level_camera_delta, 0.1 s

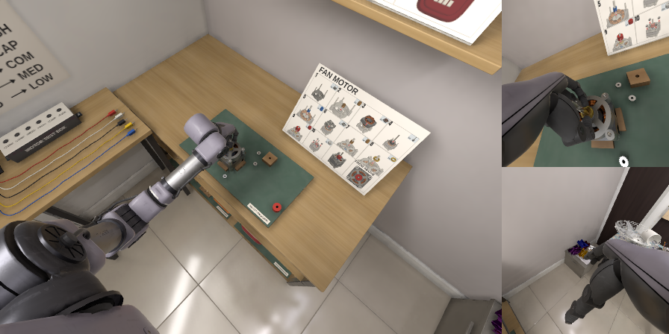R 430 587 -134, 12 94 32, 94 0 -35, 96, tips 15 -12 123, 26 105 124, 5 106 125, -16 106 122, -40 102 103. L -79 737 456, 6 99 -13, -36 -10 -93, 9, tips 16 -28 108, 22 -60 110, 5 -44 68, -12 -42 60, -27 -38 55. Base. Head 43 63. Camera 834, 0 89 45, 100 0 0

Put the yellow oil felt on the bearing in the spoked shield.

R500500500 L500501500500500500491t501497499i500503498m500500500r500500500l500500500
